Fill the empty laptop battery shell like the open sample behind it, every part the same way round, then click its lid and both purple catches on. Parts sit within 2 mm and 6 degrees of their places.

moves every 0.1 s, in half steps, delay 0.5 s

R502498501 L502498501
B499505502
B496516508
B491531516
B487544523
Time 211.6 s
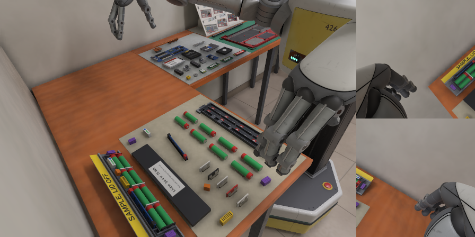C539 R464558429500600500413500450104t509490633i525612635m507613635r489613631e499550516 L538557303500600500587500550104t509510633i525388635m506387635r489387631e632553290

B485553527
B484557529
B484554527
B487545523
B491532517
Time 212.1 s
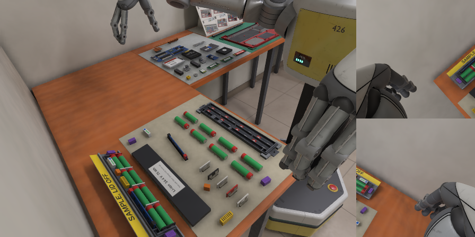C539 R469559419501600500415501448104t509490633i525612635m507613635r489613631e502550509 L548556295501600500585500552104t509510633i525388635m506387635r489387631e640553285

B496517510
L494498508
hold
hold
hold
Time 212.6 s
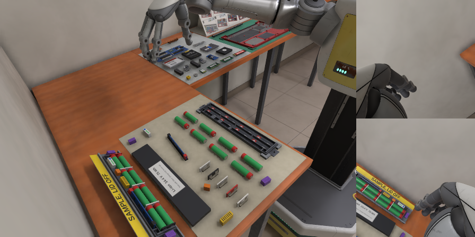C539 R495558383500600501420500440104t509490633i525612635m507613635r489613631e518550477 L585557267500600501580500560104t509510633i525388635m506387635r489387631e675553267

hold
hold
hold
R500500503
hold
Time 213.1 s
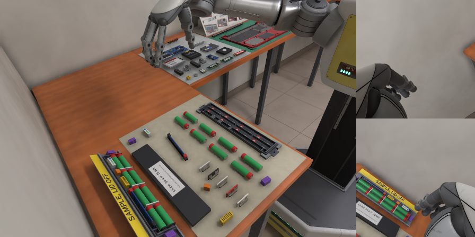C539 R495559381501600500421500439104t509490633i525612635m507613635r489613631e520550472 L586557266500600500579500561104t509510633i525388635m506387635r489387631e681553265

hold
hold
Ri498500500m499490500r500496501
Ri495500500m498463491r499475498
Ri493500500m499441467r499439478
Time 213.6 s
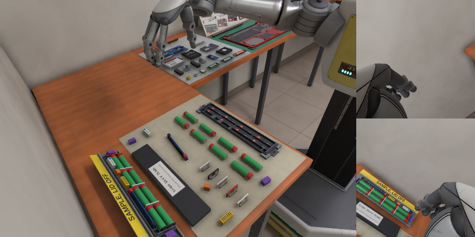C539 R496558380500600500421500439104t509490633i525612635m507613635r489613631e520550471 L587557266500600500579500561104t509510633i525388635m506387635r489387631e682553265

Ri494500499m501448450r500436450
Rr502459444
Rr502488461
Rm501498492r501500485
Rm500499495r500500496
R499500501t500504501i499500500
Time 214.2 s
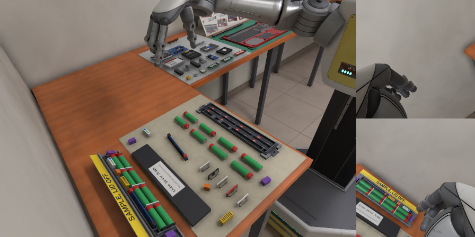C539 R496558380500600500421500439082t509490633i519612635m505563616r487568622e520550471 L587557266500600500579500561104t509510633i525388635m506387635r489387631e682553265

R488502505t501508501i499497500m500500498r500500499
R475512509499502501500t502510501i500494500
R460528512t502511500i500491500
R451550515499502501500t502509499i500491499
R444574516497502503500t502509497i500490496
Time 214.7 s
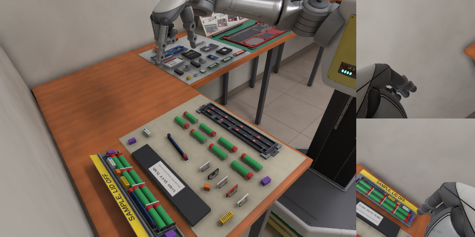C539 R496558380500600500421500439071t509490633i517608636m507547582r489543572e520550471 L587557266500600500579500561104t509510633i525388635m506387635r489387631e682553265

R441592515t502509494i500490493
R444600516498502504500t503510491i500490490
R448604514498502504500t503510491i500491491
R453606513497502503500t502510494i500491495
R455608513497502503500t502509497i501490498
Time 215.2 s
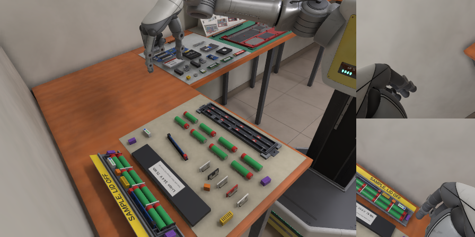C539 R487566382499600499420499440050t511505634i516596636m507547580r489543571e520553474 L587557266500600500579500561104t509510633i525388635m506387635r489387631e682553265

R457608512t501507499i501490500
R460604512498502504500i501494500
R466590510t501503500i501495500
R476570506t501503500i501496500
R484546503t500504500i500497500
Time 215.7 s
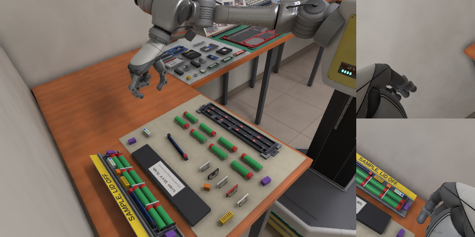C539 R472593385498600498419497441027t515521623i517580624m507547580r489543571e520565481 L587557266500600500579500561104t509510633i525388635m506387635r489387631e682553265

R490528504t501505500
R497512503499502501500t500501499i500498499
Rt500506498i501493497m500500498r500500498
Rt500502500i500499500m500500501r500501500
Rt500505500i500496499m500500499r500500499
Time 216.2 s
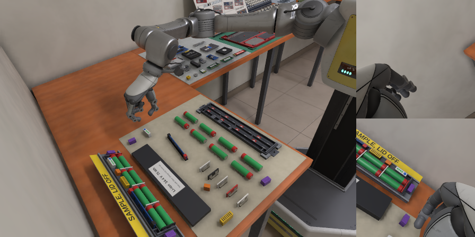C539 R463617388496600497419495442015t516527622i518570624m507547580r489543571e521576483 L587557266500600500579500561104t509510633i525388635m506387635r489387631e682553265

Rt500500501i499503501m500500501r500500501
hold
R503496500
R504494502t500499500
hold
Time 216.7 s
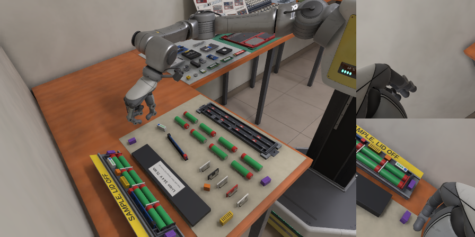C539 R462620388495600496418494443008t517533621i518567623m507547580r489544571e521578483 L587557266500600500579500561104t509510633i525388635m506387635r489387631e682553265

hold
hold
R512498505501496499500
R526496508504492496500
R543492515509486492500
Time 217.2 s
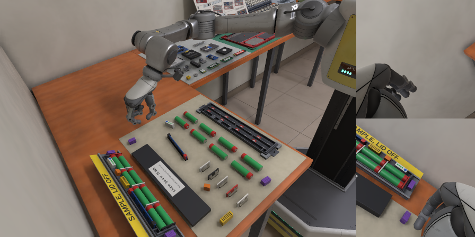C539 R462619388495600496418494443009t517533622i518568623m507547580r489543571e521578484 L587557266500600500579500561104t509510633i525388635m506387635r489387631e682553265

R554490518511480488500
R560494521512478486500
R560498521511478488500
R547502517510482491500e503506506
R532504512507488493500
hold
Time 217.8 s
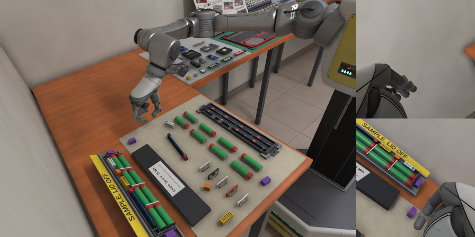C539 R468619390499600500422500437009t517533622i518569623m507547580r489543571e522577486 L587557266500600500579500561104t509510633i525388635m506387635r489387631e682553265

R507500502
hold
hold
R503516500
R506534500
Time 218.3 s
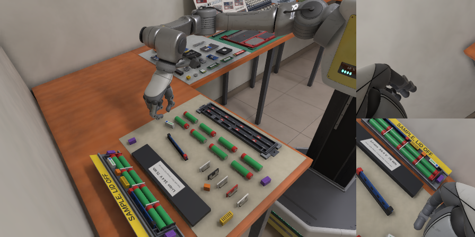C539 R480619395507599509433511427009t517533622i518569623m507547580r489543571e523576489 L587557266500600500579500561104t509510633i525388635m506387635r489387631e682553265

R508542500
R510538499
R507530499
R506520500
R506512500
R506506500
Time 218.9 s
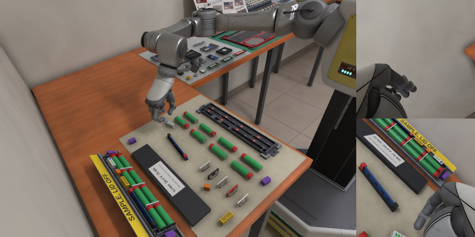C539 R481624395507599509433511427009t517533622i518569623m507547580r489543571e524578490 L587557266500600500579500561104t509510633i525388635m506387635r489387631e682553265

hold
R501498501
Rt500501500i500499500
Rt501504500i501496500
hold
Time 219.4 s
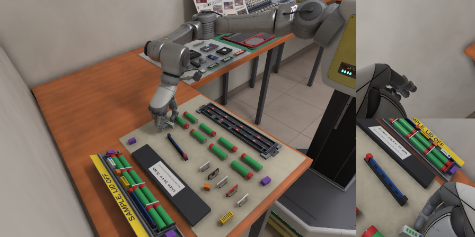C539 R482630394507599509433511426009t517533622i518569623m507547580r489543571e524581490 L587557266500600500579500561104t509510633i525388635m506387635r489387631e682553265

Rt501504500i501496500
Rt501504500i500496500
Rt501504500i500496500
Rt501504500i500496500
Rt500501500i500498499
Rt500504498i501495497m500500498r500500498
Rt500507497i501492496m500500496r500500497
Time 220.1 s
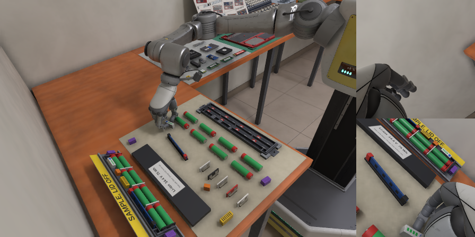C539 R482631395507599509433511427004t517536622i519565623m507547580r489543571e524581490 L587557266500600500579500561104t509510633i525388635m506387635r489387631e682553265

Rt500508497r500500497
Rt500508498m500500497r500500497
Rt500508498i501493497m500500497r500500497
Rt500508498m500500497r500500497
Rt500508497m500500497r500500497
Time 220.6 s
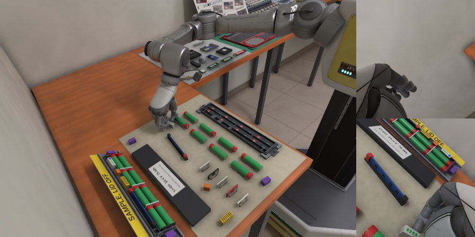C539 R482631394507599509433511427000t518538622i519563624m507547580r489543571e524581490 L587557266500600500579500561104t509510633i525388635m506387635r489387631e682553265

Rt500508497m500500497r500501497
R503494500t500507497m500500497r500501497
R503490500t500507497i501492496m500500497r500501497
R503482500500502500500t500507498m500501497r500501498
R504474502t500507498
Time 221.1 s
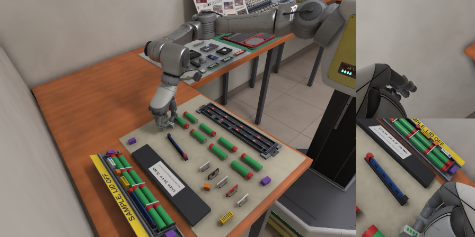C539 R482631395507599509433511427000t518540622i519562623m507547574r489544566e524581490 L587557266500600500579500561104t509510633i525388635m506387635r489387631e682553265

R511466503t500507498r500502499
R519464507499504501500t500507498m500501499
R542462513497508503500t500507498
R563464522496512504500t500507498
R584470527494516505500t500507497
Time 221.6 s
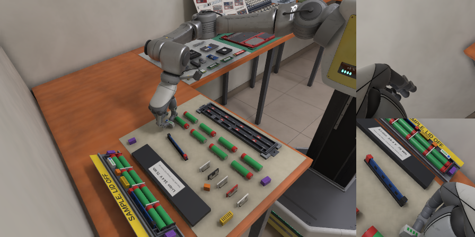C539 R482629394507599509433511427000t518540621i519562623m507547569r489545561e524580490 L587557266500600500579500561104t509510633i525388635m506387635r489387631e682553265

R595482530494520505500t500507497
R600494531493520504500t500507498
R596504529493520504500t500507498
R579514525496516504500t500507498
R558520520497512503500t500507498i502492496
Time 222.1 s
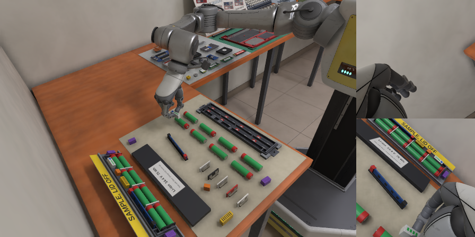C539 R488621396506600507430509430000t518540622i519562623m507549568r489547560e526574496 L587557266500600500579500561104t509510633i525388635m506387635r489387631e682553265

R536522510499508501500t500507498
R518518505t500507498
R507510502t500507498
Rt500507498
Rt500507498
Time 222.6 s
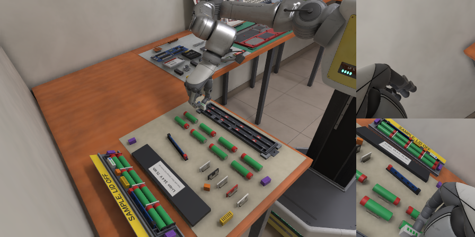C539 R513620404500600500418500443000t518540622i519562623m507549568r489547560e532567506 L587557266500600500579500561104t509510633i525388635m506387635r489387631e681553265

Rt500507498
R501500501t500507497
R500508503503500500500t500507497
R500518503504500499500t500507498
R500520500504500499500t500507498
